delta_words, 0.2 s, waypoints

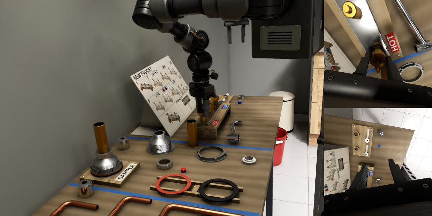R 341 237 1565, 0 100 0, 100 0 -2, 50. L 120 457 1210, 0 100 0, 49 0 -87, 36. Base. Camera 553, -3 33 94, 99 10 0

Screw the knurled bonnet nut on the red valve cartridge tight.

R near 1 tipaway 0 L left 1 near 1 cw 34 close 36 B500500500
